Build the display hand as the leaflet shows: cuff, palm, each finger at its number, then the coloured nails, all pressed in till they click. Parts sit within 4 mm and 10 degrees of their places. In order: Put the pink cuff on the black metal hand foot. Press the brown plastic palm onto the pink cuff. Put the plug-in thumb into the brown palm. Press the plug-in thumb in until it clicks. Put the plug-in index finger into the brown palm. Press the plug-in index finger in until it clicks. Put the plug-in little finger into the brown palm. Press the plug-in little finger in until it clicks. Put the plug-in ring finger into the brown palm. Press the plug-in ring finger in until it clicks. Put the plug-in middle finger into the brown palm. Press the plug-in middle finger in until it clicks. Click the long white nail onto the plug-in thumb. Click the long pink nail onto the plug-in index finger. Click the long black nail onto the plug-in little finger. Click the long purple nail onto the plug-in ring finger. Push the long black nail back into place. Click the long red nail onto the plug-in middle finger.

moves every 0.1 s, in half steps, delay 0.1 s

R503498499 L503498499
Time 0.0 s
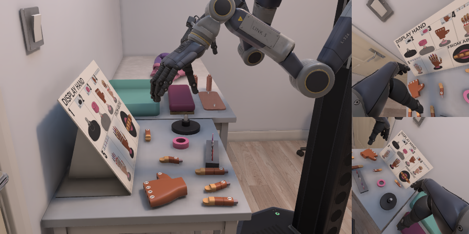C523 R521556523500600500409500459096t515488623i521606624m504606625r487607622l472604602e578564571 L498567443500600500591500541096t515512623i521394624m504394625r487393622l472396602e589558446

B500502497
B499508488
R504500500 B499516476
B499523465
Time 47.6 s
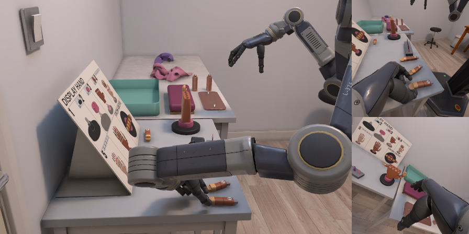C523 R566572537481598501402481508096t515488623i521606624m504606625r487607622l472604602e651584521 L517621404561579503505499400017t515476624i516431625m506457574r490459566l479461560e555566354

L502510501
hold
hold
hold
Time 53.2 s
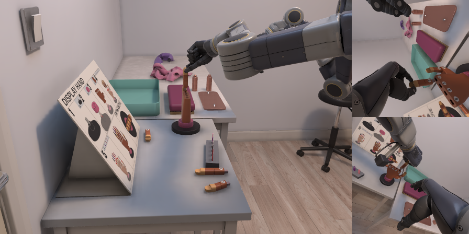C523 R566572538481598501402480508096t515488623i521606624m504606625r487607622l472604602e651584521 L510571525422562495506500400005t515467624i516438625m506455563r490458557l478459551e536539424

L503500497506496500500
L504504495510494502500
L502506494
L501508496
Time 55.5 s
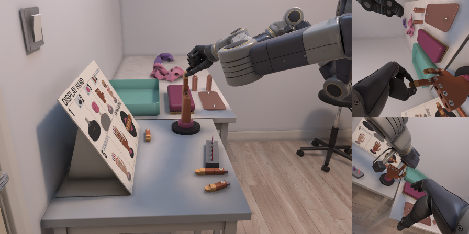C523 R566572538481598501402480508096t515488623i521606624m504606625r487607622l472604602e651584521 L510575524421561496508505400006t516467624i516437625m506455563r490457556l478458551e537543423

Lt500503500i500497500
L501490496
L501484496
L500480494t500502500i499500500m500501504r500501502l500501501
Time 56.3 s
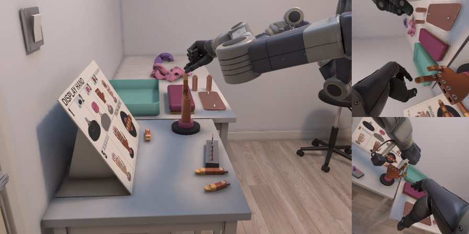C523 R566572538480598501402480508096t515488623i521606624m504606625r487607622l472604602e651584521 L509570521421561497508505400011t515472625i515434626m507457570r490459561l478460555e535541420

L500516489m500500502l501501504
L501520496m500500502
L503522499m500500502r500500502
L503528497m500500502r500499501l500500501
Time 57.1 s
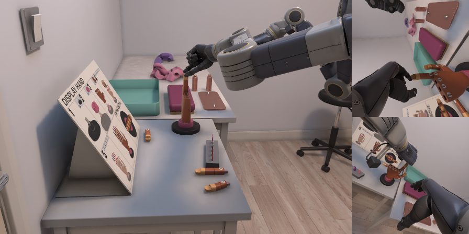C523 R567572537480598501402480508096t515488623i521606624m504606625r487607622l472604602e651583521 L509573520420560498508508401012t515472625i514432626m507457574r490460565l479461560e535544419

hold
Li501504499
Li501504499
L501528496t500504500i501500500
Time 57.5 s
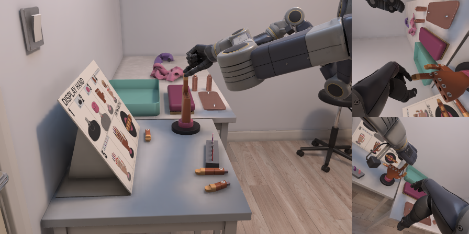C523 R567572537480598501402480508096t515488623i521606624m504606625r487607622l472604602e651584521 L509573520420560498508508401012t515472625i515434625m507457574r490460565l479461560e535544419

L501522496i501499500
L503510497i501499500r500500501
L503494497i502499500
L506484485496500492500
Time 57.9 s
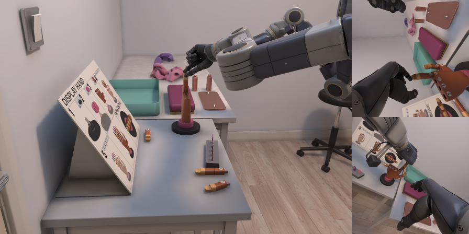C523 R566572538481598501402481508096t515488623i521606624m504606625r487607622l472604602e651584521 L509573520421561497508506401016t515476625i515433625m507456574r490460566l479461560e535543419

L511480464499498487500i501498501e486492474
L517490438501498481500e482500451
L516508416503498474500i499499500e485516426
L513524402503496469500e492530412
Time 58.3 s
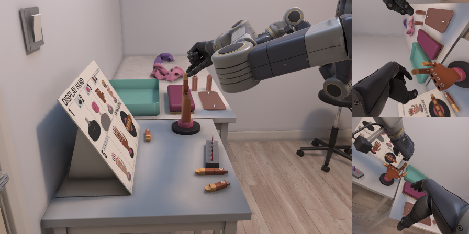C523 R566572538480598501402480508096t515488623i521606624m504606625r487607622l472604602e651584521 L512572508430572497510506401017t515476624i516431626m507456574r490460566l479461560e531544408

L512532400504496467500e500536402
L510536399504496467500e510538399
L507538400504496467500e520538396
L507540400504496465500e530536398
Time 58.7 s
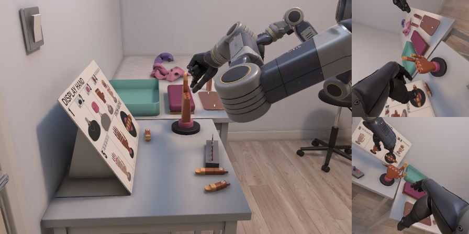C523 R566572538481598501402480508096t515488623i521606624m504606625r487607622l472604602e651584521 L514579489447585498513506401017t515476624i516431625m507456574r490460566l479461560e532551391

L507542400504496465500e540534400
L507542400504498467500e546530404
L507542402504498467500e553526409
L507542402504496465500e559524415
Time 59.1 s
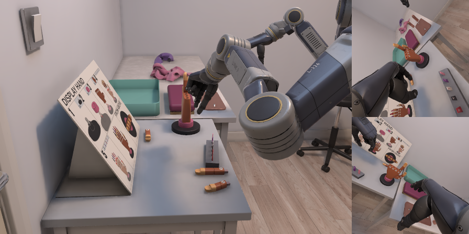C523 R566572538480598501402480508096t515488623i521606624m504606625r487607622l472604602e651584521 L517590464473596500517505402017t515476624i516431625m507456574r490460566l479461560e543560364

L505544401504496465500e563520423
L505546401504498467500e563516434
L504546403504498467500e563512445
L504548403504496467500e559510456
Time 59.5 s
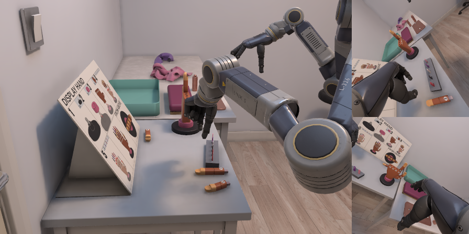C523 R566572538481598501402480508096t515488623i521606624m504606625r487607622l472604602e651584521 L518599446495600503520504402017t515476624i516431625m507456574r490460566l479461560e554563351

L506548404504496467500
L505548408504498467500
L504548414503498469500
L504542431503498475500
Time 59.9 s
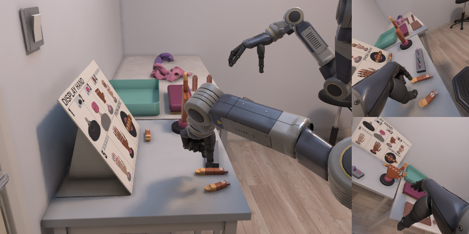C523 R566572537481598501402480508096t515488623i521606624m504606625r487607622l472604602e651584521 L520611423522597507523502403017t515476624i516431625m507456574r490460566l479461560e569566342

L502528454502498484500
L503516475499500491500
hold
hold
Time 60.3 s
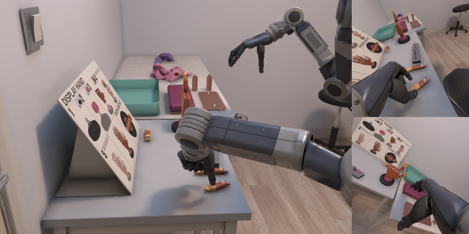C523 R566572537481598501402481508096t515488623i521606624m504606625r487607622l472604602e651584521 L520615416530595508524500403017t515476624i516431625m507456574r490460566l479461560e571567342

hold
L500498500500500500500
hold
L501504498
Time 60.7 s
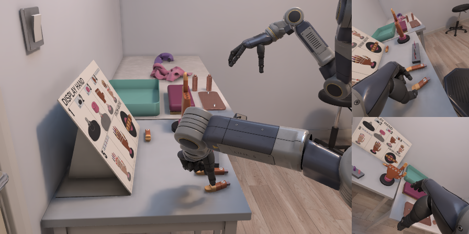C523 R566572537481598501402481508096t515488623i521606624m504606625r487607622l472604602e651584521 L520615417530595508524500403017t515476624i516431625m507456574r490460566l479461560e570567342

L502512501
L502518501
L500524500e499502504
L500524500
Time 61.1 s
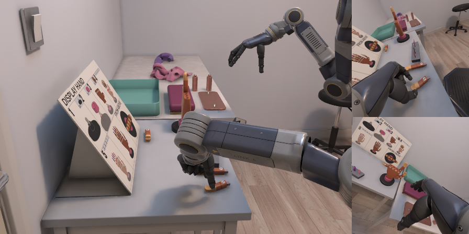C523 R566572537481598501402480508096t515488623i521606624m504606625r487607622l472604602e651584521 L520619417530595508524500403017t515476624i516431625m507456574r490460566l479461560e571568343

L502522501
L502518501
L502512501
L502506501
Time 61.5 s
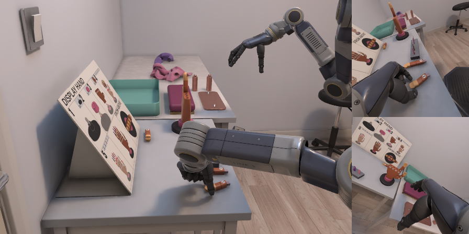C523 R566572537481598501402480508096t515488623i521606624m504606625r487607622l472604602e651584521 L520623417530595507524500403017t515476624i516431625m507456574r490460566l479461560e571569343

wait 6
L502500501
hold
hold
L500498500
Lt500494500i500504500
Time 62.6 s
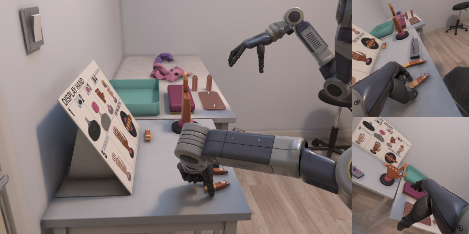C523 R566572537481598501402481508096t515488623i521606624m504606625r487607622l472604602e651584521 L520623417530595507524500403017t515476624i516431625m507456574r490460566l479461560e571569344

hold
hold
Lt500495500i500504500
Lt500496500i500504500
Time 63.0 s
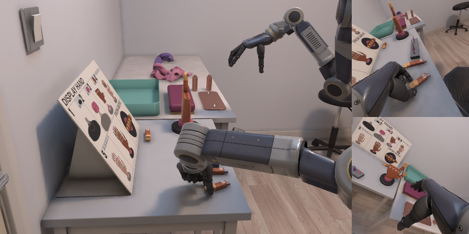C523 R566572537481598501402480508096t515488623i521606624m504606625r487607622l472604602e651584521 L520623417530595507524500403009t515470625i516435625m507456574r490460566l479461560e571569344

Lt500496500i500504500
Lt500499500i500501500
Lt500495498i500505498r500500499l500500499
Lt501491497i501509497m500500497r500500497l500500497
Lt501488496i502511496l501500497
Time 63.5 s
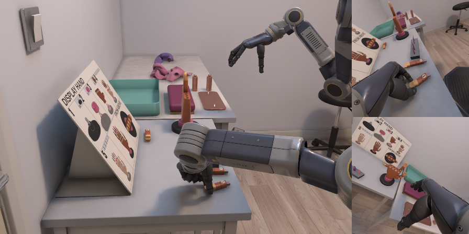C523 R566572537481598501402480508096t515488623i521606624m504606625r487607622l472604602e651584521 L520623417530595507524500403006t515467624i515437625m507456574r490460566l479461559e571569344

L503498499i502510497m500500497r500500497
L502494501m500500497r500500497l501499498
L502482505499500504500m500500497l500500498
L502468511499500508500m500500497r500500497l500500498
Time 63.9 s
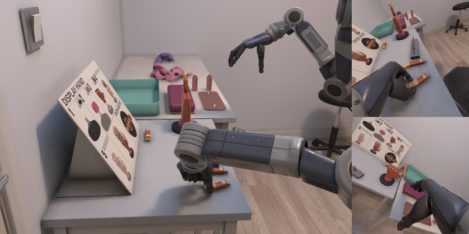C523 R566572537481598501402481508096t515488623i521606624m504606625r487607622l472604602e651584521 L520623417530595507524500403005t515467624i516438625m507456570r491460563l479461556e571569344

L502458524498500516500t501490497m500500497r500500497l500500498
L502450541495502526500
L504448553494504532500m500500497r499499497l500499498e484488496
L503450561494504534500e477488500
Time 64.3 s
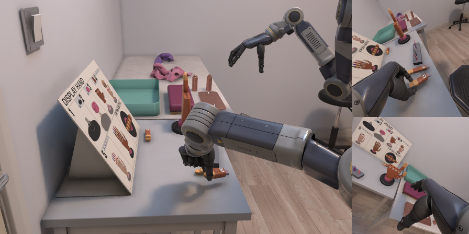C523 R566572537481598501402480508096t515488623i521606624m504606625r487607622l472604602e651584521 L519613424515599505523501403005t515467624i516438625m507456566r491460559l479460553e570567342

L501452565494504534500m500500497l500499498e471492510
L501454566496504535500e467496520
L503458567495502537500m500499498r500499499l500499499e464498527
L502460569495502537500
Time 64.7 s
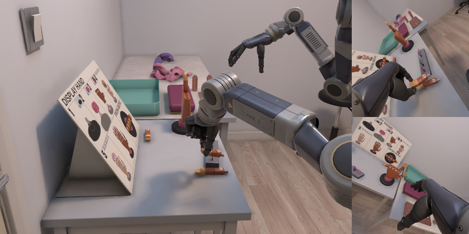C523 R566572537481598501402481508096t515488623i521606624m504606625r487607622l472604602e651584521 L519604437492600501520502402005t515467624i516438625m507456564r490459557l478459552e564566345

L501460571496504535500
L501462571496504535500r500498499
L500464568495504537500
L500464568495504537500
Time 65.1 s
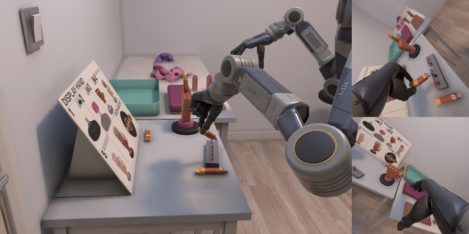C523 R566572538481598501402481508096t515488623i521606624m504606625r487607622l472604602e651584521 L518594454463593497516504401005t515467624i516438625m507455562r490458556l478458551e553566358

L499466570495502537500
L499466572495502537500
L499468570495504537500e459488574
L498470570495504537500
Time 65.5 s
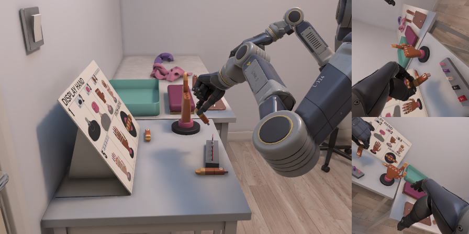C523 R566572538481598501402481508096t515488623i521606624m504606625r487607622l472604602e651584521 L517586470439579495513503401005t515467624i516438625m507455562r490457556l478458551e544565374

L497472571495504537500
L497472571495504537500
L497472571496504535500
L495474571496504535500e483474575
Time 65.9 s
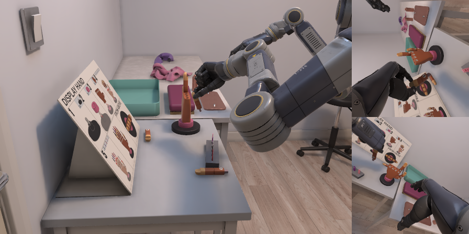C523 R566572538481598501402481508096t515488623i521606624m504606625r487607622l472604602e651584521 L515579486420559494509502400005t515467624i516438625m507455562r490457556l478458551e539562392

L491480569496504535500
L489486564496504535500
L492492550497504526500
L493498531497502518500
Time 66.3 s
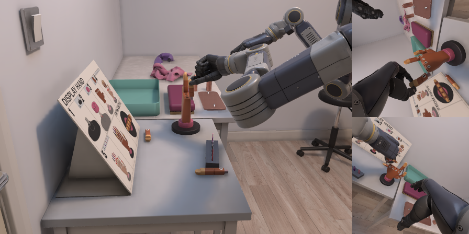C523 R566572538481598501402481508096t515488623i521606624m504606625r487607622l472604602e651584521 L513575500408539494507501400005t515467624i516438625m507455562r490457556l478458551e537558403

L494500515498502510500
hold
hold
hold
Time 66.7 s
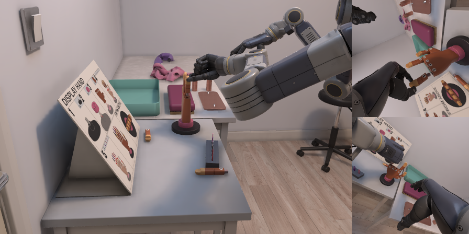C523 R566572538481598501402480508096t515488623i521606624m504606625r487607622l472604602e651584521 L511574505405531495506500400005t515467624i516438625m507455562r490457556l478458551e538557408

hold
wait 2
L500500496
hold
hold
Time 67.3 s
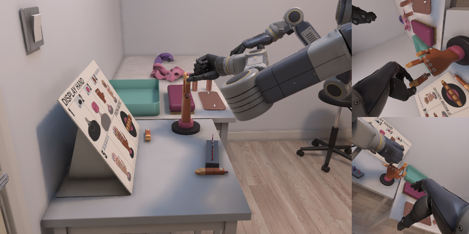C523 R566572538481598501402480508096t515488623i521606624m504606625r487607622l472604602e651584521 L511575505405531495505500400005t515467624i516438625m507455562r490457556l478458551e538557407

hold
L501500496504498500500
L502504494509496499500
L502506494506496500500
L501508496
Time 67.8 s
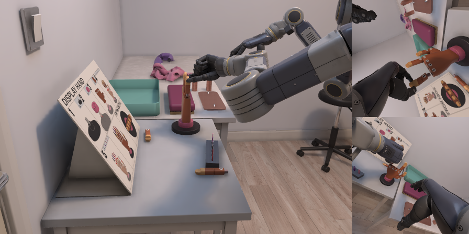C523 R566572538481598501402480508096t515488623i521606624m504606625r487607622l472604602e651584521 L511576504405532494507504400005t515467624i516438625m507455562r490457556l478458551e539559407

L501510498502500501500
L501510498
L501508496
hold
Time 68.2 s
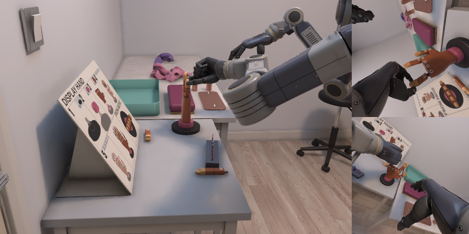C523 R566572538481598501402480508096t515488623i521606624m504606625r487607622l472604602e651584521 L511578504405532494508505400005t515467624i516438625m507455562r490457556l478458551e539560407

L501502496
hold
hold
hold
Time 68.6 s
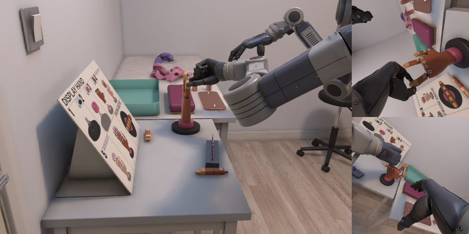C523 R566572538481598501402480508096t515488623i521606624m504606625r487607622l472604602e651584521 L511578504405532494508505400005t516467624i516438625m507455562r490457556l478458551e540560406

Lt500495499i500505499
L503496499t499500500i500501500
Lt500502500i500499500
L501494498t500502500i500498500
L501488498
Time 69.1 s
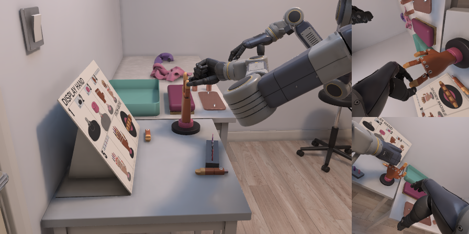C523 R566572538481598501402480508096t515488623i521606624m504606625r487607622l472604602e651584521 L511578504405532494508505400008t515469624i516436625m507455562r490457556l478458551e539560407

L501482496i500499500
L500480489t500502500m500501503r500501502l500501501
L499482480t500503500m500501507r500503503l500501504e490490486
L500492478m499501509r500501505l500501503
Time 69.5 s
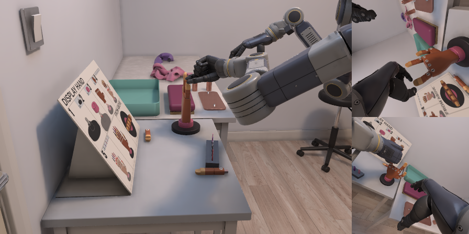C523 R566572538481598501402480508096t515488623i521606624m504606625r487607622l472604602e651584521 L511575504405532494508505400009t515469624i516435625m507455563r490457556l478459551e539559406

L501504481m500502505r500501503l501501505
L500514487i499500500m499500505r500499505l500500503
L500518494m500500502r500501505l500500503
L501522496l500500502
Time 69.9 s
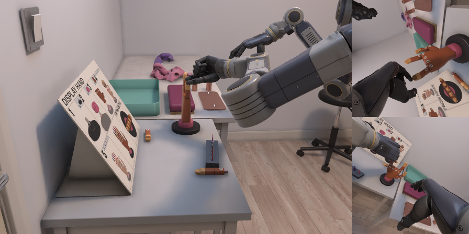C523 R566572538480598501402480508096t515488623i521606624m504606625r487607622l472604602e651584521 L511576500405531494508505400011t515472624i515435625m506457572r490459562l478460557e538559403

L503526497m500499502
L503532499r500500501
L500534500
L502532501l501501501
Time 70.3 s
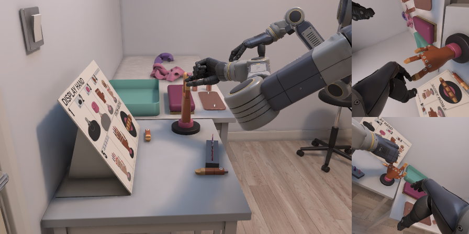C523 R567572537480598501402480508096t515488623i521606624m504606625r487607622l472604602e651584521 L511577500405529495508507401012t515472624i515433625m506456574r490460565l478460558e539561402

L500532500i501502500
Li501503500
hold
Lt500504500i501500500
L500526500
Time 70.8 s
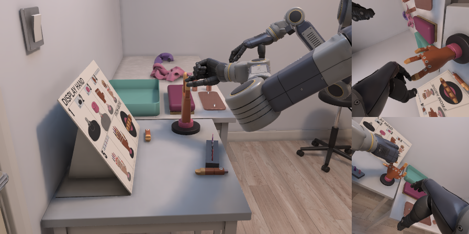C523 R567572537480598501402480508096t515488623i521606624m504606625r487607622l472604602e651584521 L511577500404529495507508401012t515472624i514432626m506456574r490460566l479461559e539561402

L500518500i501499500
L500504500
L498488499496498494500i502500500
L494476498503494491500
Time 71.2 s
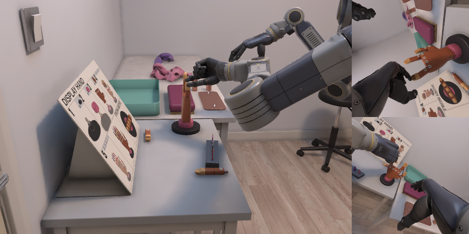C523 R566572537480598501402480508096t515488623i521606624m504606625r487607622l472604602e651584521 L511576500405531495508507401017t515476624i515432625m506456574r490460566l479461559e539560402

L489472494511490489500i501499500
L483482489516488485500i499499500
L473496486520484480500e501502496
L467504486523482479500
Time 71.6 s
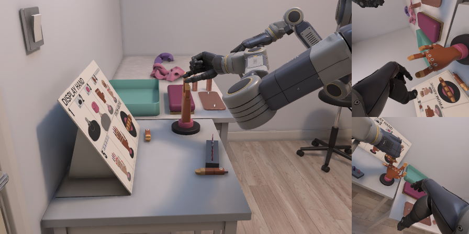C523 R566572538480598501402480508096t515488623i521606624m504606625r487607622l472604602e651584521 L507573499410542491517514402017t515476624i516431625m506456574r490460566l479461559e539560403

L466510487525480479500
L466514487525480477500
L468514488525482477500
L469516486525482479500
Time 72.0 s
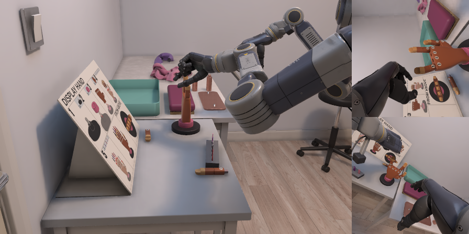C523 R566572538481598501402480508096t515488623i521606624m504606625r487607622l472604602e651584521 L500576497420559487535527410017t515476624i515431625m506456574r490460566l479461559e541563402

L469516486525482479500
L469518486525482479500
L470520489523482479500
L470520489523482479500
